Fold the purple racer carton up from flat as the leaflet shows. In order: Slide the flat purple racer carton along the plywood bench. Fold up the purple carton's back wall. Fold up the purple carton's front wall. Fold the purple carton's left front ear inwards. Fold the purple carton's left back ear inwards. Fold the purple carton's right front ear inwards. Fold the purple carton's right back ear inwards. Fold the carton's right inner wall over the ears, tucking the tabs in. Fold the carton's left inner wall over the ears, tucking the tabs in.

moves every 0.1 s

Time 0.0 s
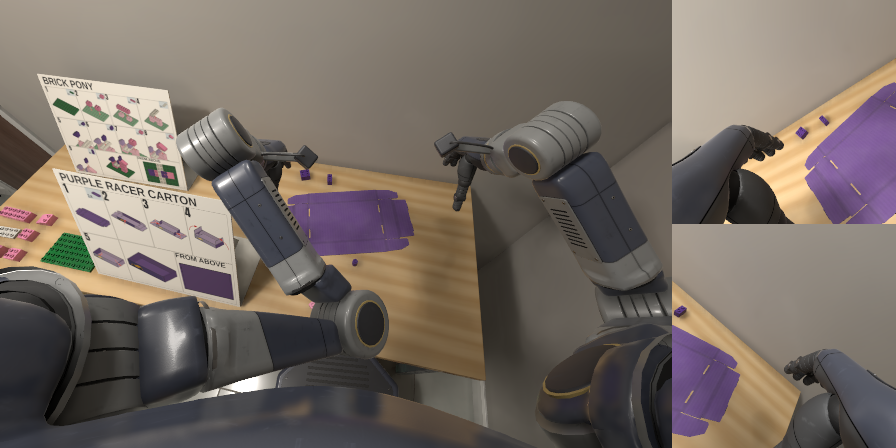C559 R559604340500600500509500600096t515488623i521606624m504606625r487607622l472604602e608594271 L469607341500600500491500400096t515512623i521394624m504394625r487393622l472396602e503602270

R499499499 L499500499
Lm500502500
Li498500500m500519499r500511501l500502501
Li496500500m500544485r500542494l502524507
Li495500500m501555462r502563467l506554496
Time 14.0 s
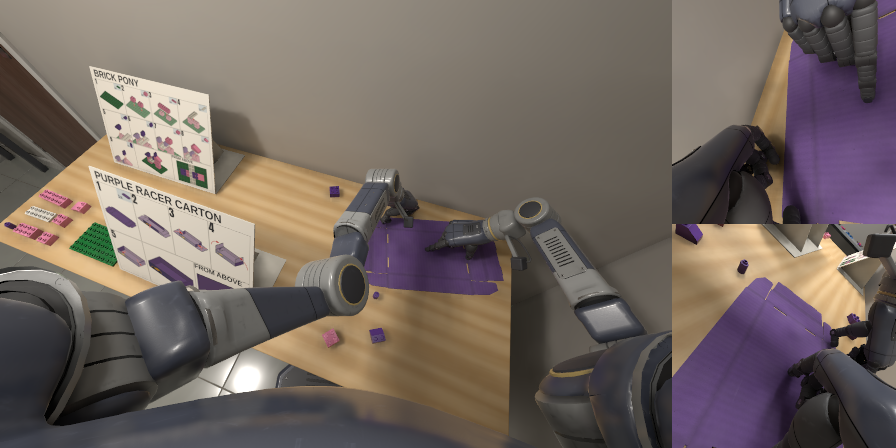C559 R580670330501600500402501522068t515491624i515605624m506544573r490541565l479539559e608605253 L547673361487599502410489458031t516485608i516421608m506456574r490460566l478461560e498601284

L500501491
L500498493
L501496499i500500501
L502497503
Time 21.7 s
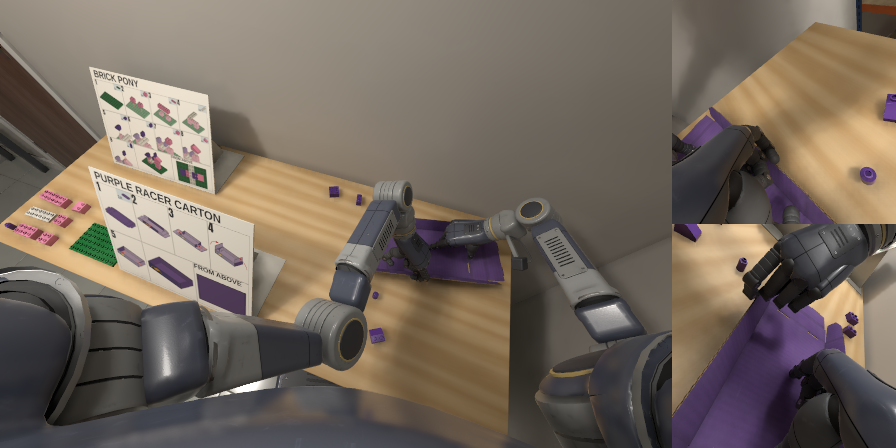C559 R580670331501600501403500523069t514489623i512604624m506544573r490541565l479539559e607605254 L542664314482598493416489554031t516485608i515420609m506456574r490460566l478461560e497609269

L501502519
L501506518
L500511516
L500513514i499501501
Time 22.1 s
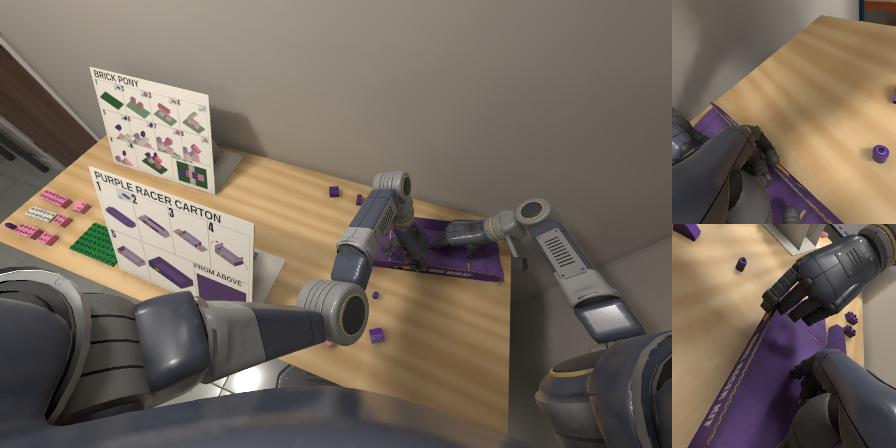C559 R580670331501600501403500523070t514488623i511604624m506544573r490541565l479539559e607605253 L543666322482598493416489554030t516485608i516422607m506456574r490460566l478461560e497606277

L500513511
L499515507i499500502
L499514504
L499511503i499499503
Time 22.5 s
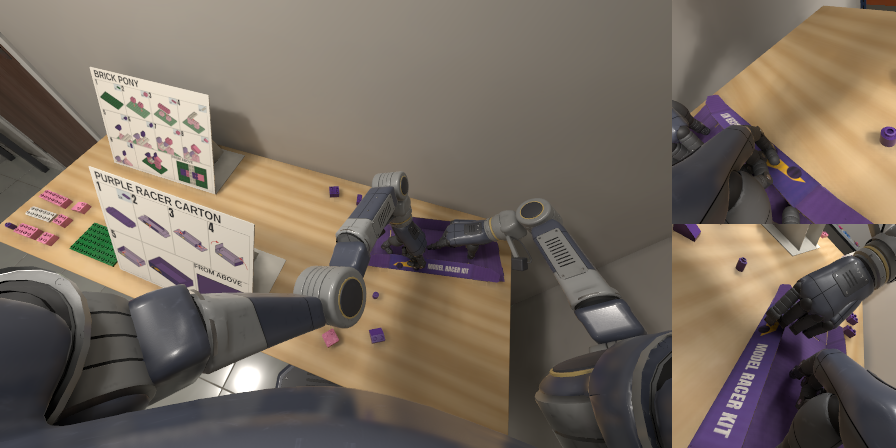C559 R581670331501600501403500523070t514488623i511603624m506544573r490541565l479539559e607605254 L543670325483598493416490554030t515485608i517424606m506456574r490460566l478461560e496604282

L498510502i498498504
L498510502i497496505
L497510502500499502500
L497507502t501503503i496491510
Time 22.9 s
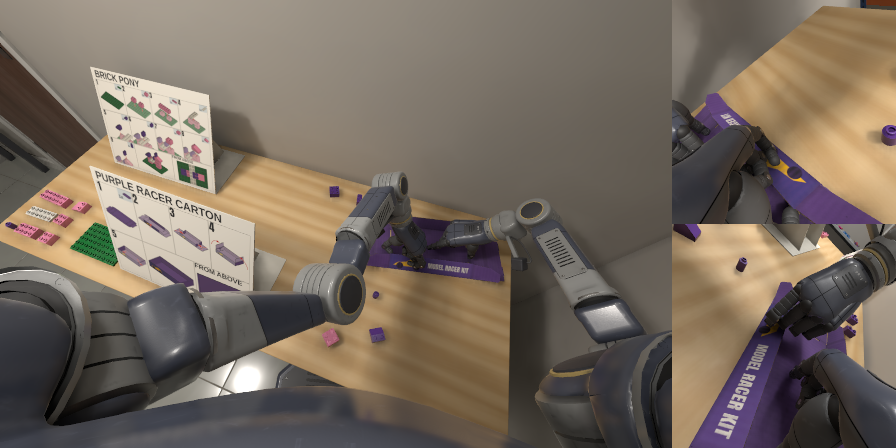C559 R581670331501600502403500523070t513488623i511603624m506544573r490541565l479539559e607605254 L544671326484598492416491554030t515485608i517424605m506456574r490460566l478461560e496604283

L497497503t502509513i496480520
L496485503t501517516i496479519e505499493
L496480503t500513511i498482512e507498493
L496478502501498502500i500493502
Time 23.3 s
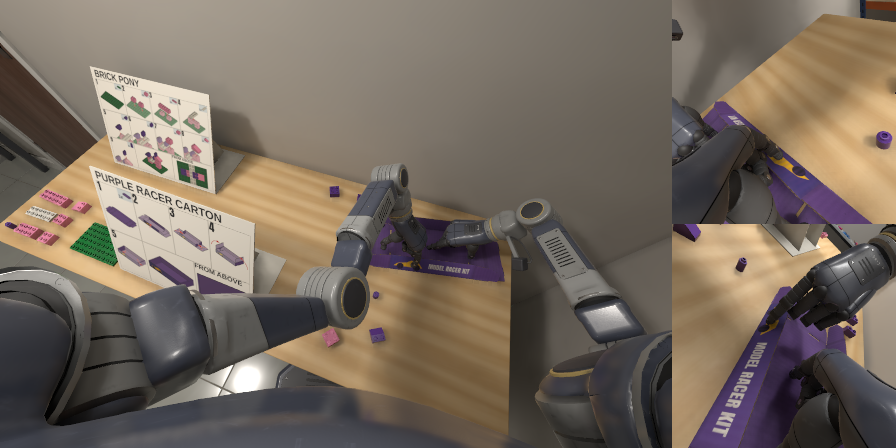C559 R581670331500600501403500523070t514488623i511603624m506544573r490541565l479539559e607605253 L542664326483598492416490554055t516501624i514404626m506456574r490460566l478461560e498603281

R500510496t502507502i504496502 L488475499502492501500t500502501
Rt501510503i503493503m500500497r500500497l500500498 L477477494504485501500t500501500
Rt501509502 L470483489504482501500t499501500
Rt501507502i503495502m500500497r500500497l501500497 L468488485504482500500i500499499
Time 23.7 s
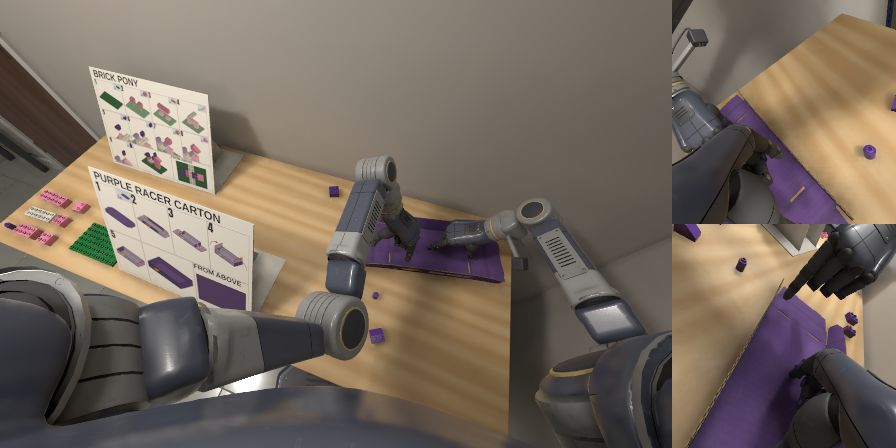C559 R580670331500600501403500523069t514489623i512604624m506544571r490541563l479539557e607605253 L534654324484599494408487537056t516502625i515406627m506456574r490460566l478461560e496609269

Rt501508503i503492503m500500497r500500497 L468493481504482500500
Rt501507502i503494502m500500497l501501498 L469498478504483500500e480520463
Rt501507502i503493502r499501498l500501499 L471502476503483501500
Rt501506502i503494502l500501499 L473504476503482501500
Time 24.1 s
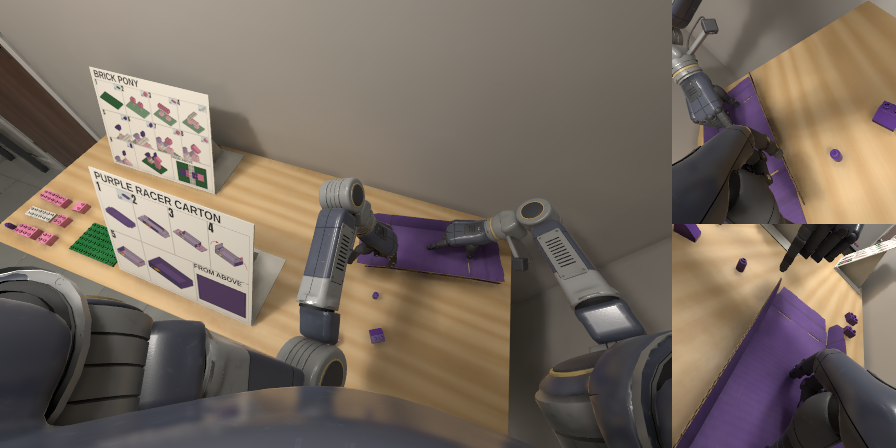C559 R580670331500600501403500523069t514490623i511604624m506544567r490541560l479540555e607605253 L522652317486599496402487513057t515503624i515405626m506456574r490460566l478461560e487619253

Rt502505502i504496502r500501500 L478506478504482500500
Rt502504501m500500501r500500501 L484505482504484500500e453518476
Rt502503501i504497501m500500502r500500502l500500501 L491502490502491500500
Ri504498501m500500503r500499502l500500502 L497501497500497500500
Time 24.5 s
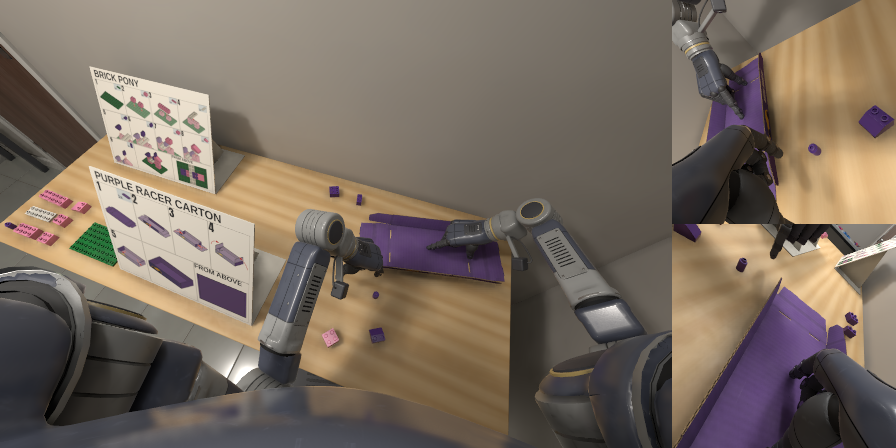C559 R581670331500600501403500523069t514489623i511604624m506544567r490541560l479540554e607605253 L513654308486599499402486488057t515503624i515404626m506456574r490460566l478461560e469627243

Rt502502501m500500503r500499502l500499502 L501501500
Rr500500502l501499502
Rt501503501i503500501m500500502r500500502 L501503501
Rr500500502l500500501 L501518510
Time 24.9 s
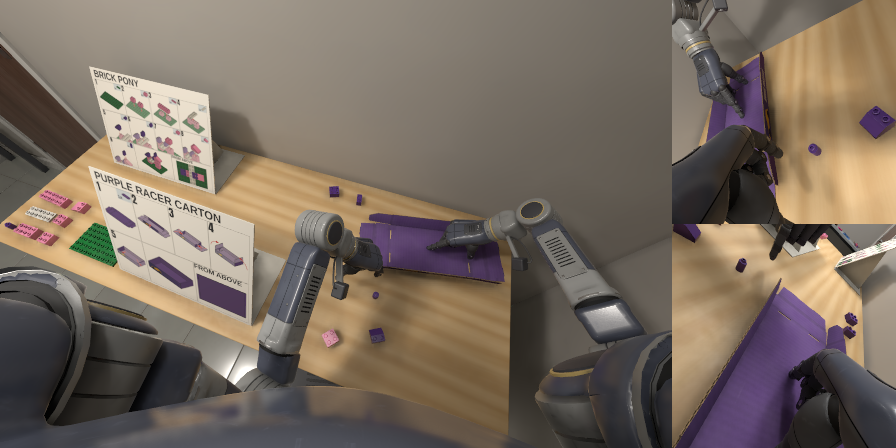C559 R580670331500600501403500523070t514488623i512602624m506544571r490541563l479539557e607605253 L513655308487599498402486487057t515503624i515404626m506456574r490460566l478461560e469626243

Rm500500502l500500501 L502532521
Rt501506502i503495502m500500501 L504526529500504500500
Rm500500498r500500499l500500499 L505511534501506500500
Rt501505502i503496502r500500498 L510502533501504500500
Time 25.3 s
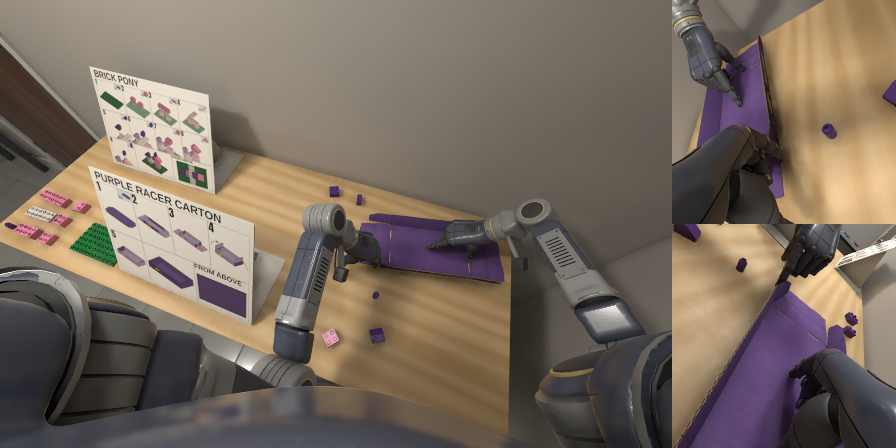C559 R580670331500600501403500523070t513489623i512604624m506544572r490540564l479539558e607605253 L515665320486599498401486492057t515503624i515404626m506456574r490460566l478461560e478624250

Rt501504501i503497501 L516501527i500499499e528485523
L523501520
Rt501503501i503498501 L529501512
Ri503500501m500500501r500500501 L530502503
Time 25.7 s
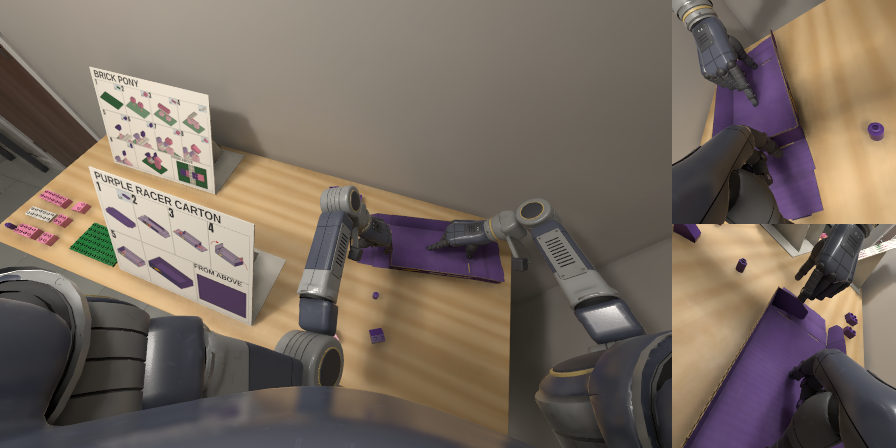C559 R580670331500600501403500523069t514488623i512602624m506544570r490540562l478539557e607605253 L524665329486599499401486493057t515503624i515404625m506456574r490460566l478461560e488618258

Rl501500501 L529502495
Rt501503501m500500502 L524501488
Rr500500501 L518500484
Rr500500501l500500501 L510500486
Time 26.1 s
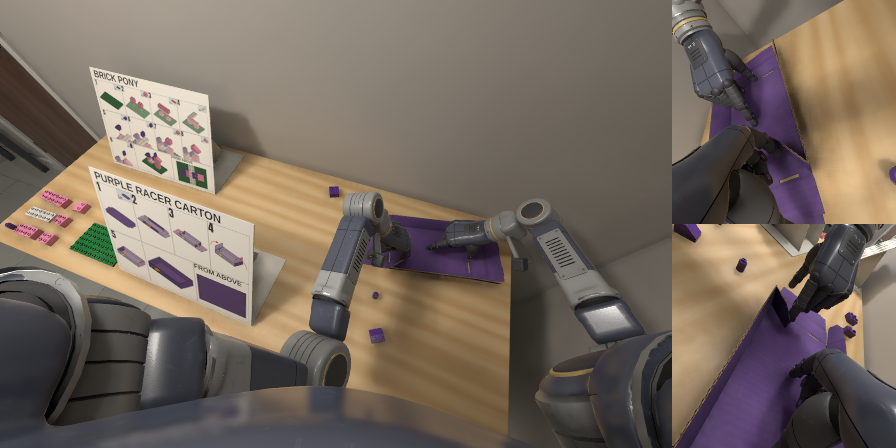C559 R580670331500600501403500523070t513489623i512604624m506543572r490540564l479539558e607605253 L535666325486599499401486493058t515503624i515404625m506456574r490460566l478461560e490617256

Rm500500501 L504497491e501500492
Rr500500501 L501478497e508495498
Rt502503501 L497459505e513491505
L485467518500496500500
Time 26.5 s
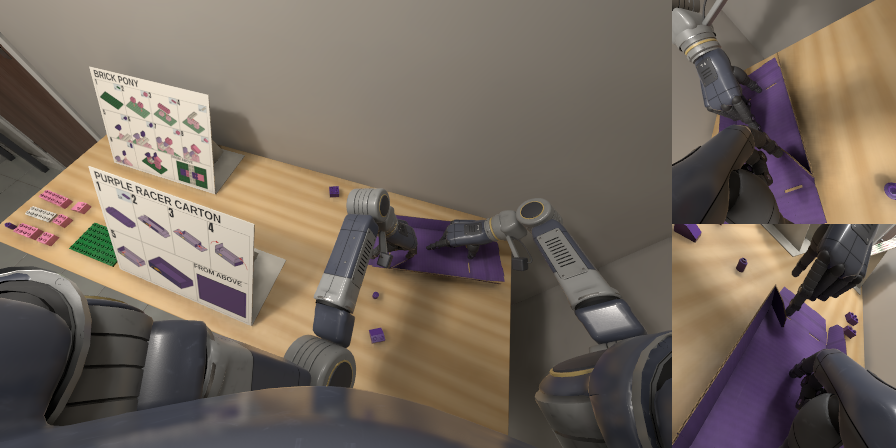C559 R580670331500600501403500523070t513488623i512604624m506543573r490540565l479539558e607605253 L536656324486599499401486493058t515503624i515404625m506456574r490460566l478461560e493615255

L474484530500491500500
L473495538499489500500
L478499542499489500500
L483501544500488500500e506487529
